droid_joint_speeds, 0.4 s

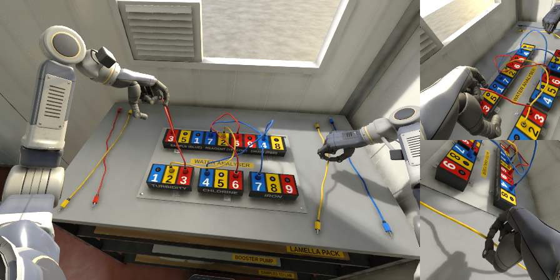R joints 49 66 -53 43 86 -94 -87, 553 -373 847, 0 3 -100, 27 96 2, 0, tips 18 38 107, 20 53 108, 7 44 63, -10 41 56, -22 41 51. L joints 42 68 -37 85 79 -101 2, 518 199 1052, -19 -29 -94, -84 55 0, 38, tips 15 -10 114, 15 -84 115, 6 -43 74, -10 -40 66, -22 -39 59. Torso joints 526. Base. Camera 113 7 1387, 68 6 -73, 9 -100 0

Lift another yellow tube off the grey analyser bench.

[0.12, 0.21, 0.18, 0.25, 0.18, -0.15, 0.63, 1.00, 0.000, 0.000, 0.000, 0.000, 0.000, 0.000, 0.000, 0.000, 0.000, -0.002, 0.004, -0.001, 0.000, 0.000, 0.000, 0.00, 0.00, 0.00, 0.00, 0.00, 0.00, 0.00, 0.60, 0.000, 0.000, 0.000, 0.000, 0.000, 0.000, 0.000, 0.000, 0.000, 0.000, 0.000, 0.000, 0.000, 0.000, 0.000, 0.000, 0.000, 0.000, 0.000]
